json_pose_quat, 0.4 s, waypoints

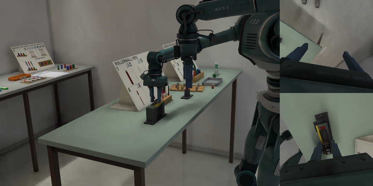R 543 -55 98, 0 1 -100, 91 -41 0, 27. L 419 407 306, 0 0 -100, 0 100 0, 110. Base. Camera 487 1412 543, 9 -96 -27, -100 -8 -4
{"right": {"position": [0.543, -0.055, 0.098], "rotation": [0.003, -0.841, -0.541, -0.004], "gripper": 0.027}, "left": {"position": [0.419, 0.407, 0.306], "rotation": [0.000, 0.000, 1.000, 0.000], "gripper": 0.110}, "base": [0.000, 0.000, 0.000]}

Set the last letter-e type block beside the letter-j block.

{"right": {"position": [0.518, -0.192, 0.150], "rotation": [0.002, -0.889, -0.459, -0.003]}}
